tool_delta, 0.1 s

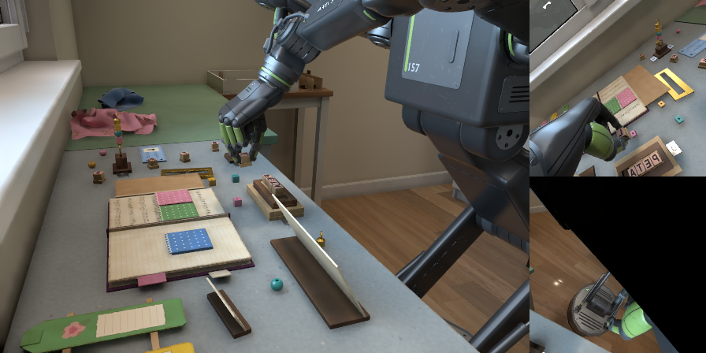R 64 70 925, 0 100 -1, 95 1 33, 15, tips 15 26 124, 15 68 125, 6 43 74, -10 40 66, -21 39 59. L -32 231 697, 6 99 10, 95 -9 30, 4, tips 15 -32 124, 16 -57 125, 7 -45 63, -10 -42 56, -22 -41 51. Base. Camera 330, 1 36 93, 100 -2 0

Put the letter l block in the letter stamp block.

R511500493500501500501t500500500i499500500m500500500r500500500l500500500 L466532512492506494496t501487496i502513495m500500500r500500500l501500500 B500500500
